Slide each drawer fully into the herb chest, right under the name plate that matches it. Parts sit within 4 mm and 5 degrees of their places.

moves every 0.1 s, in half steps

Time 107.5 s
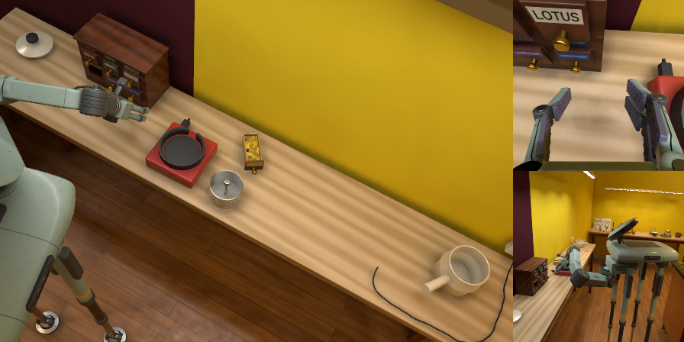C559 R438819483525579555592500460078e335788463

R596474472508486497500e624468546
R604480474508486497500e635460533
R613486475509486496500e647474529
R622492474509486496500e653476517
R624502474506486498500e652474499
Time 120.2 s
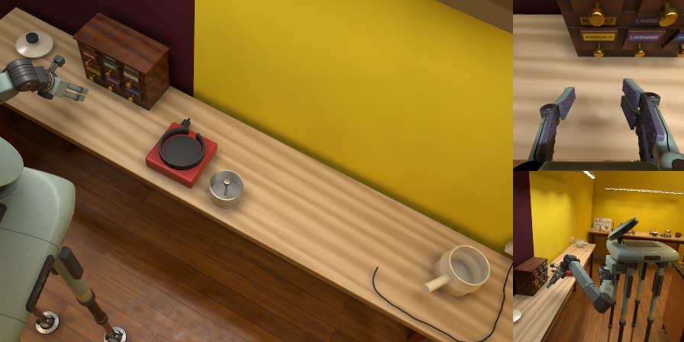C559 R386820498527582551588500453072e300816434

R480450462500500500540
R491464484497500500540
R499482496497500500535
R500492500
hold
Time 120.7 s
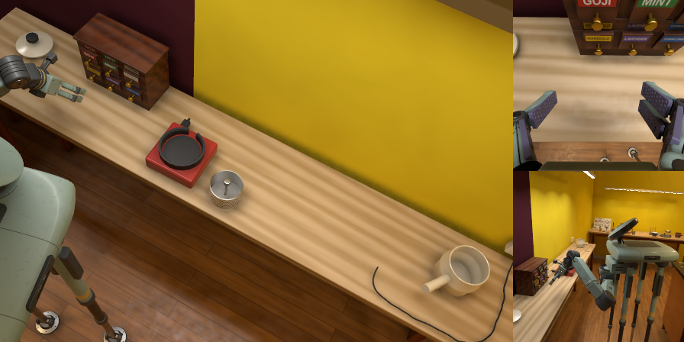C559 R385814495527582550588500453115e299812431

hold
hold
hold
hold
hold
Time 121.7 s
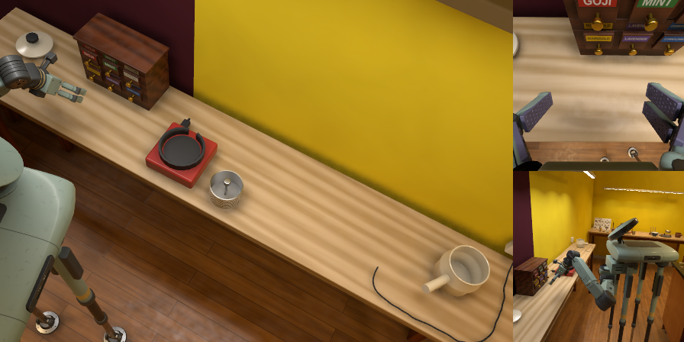C559 R385814495527582550588500453120e299812431

done
